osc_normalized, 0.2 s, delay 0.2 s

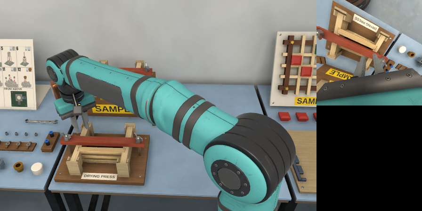R 509 422 164, 0 -1 -100, -51 86 0, 22. Camera -201 213 802, 78 -5 -63, -8 -100 -2

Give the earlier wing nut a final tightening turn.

[0.004, 0.049, -0.034, 0.000, 0.001, 0.015, 0.61]
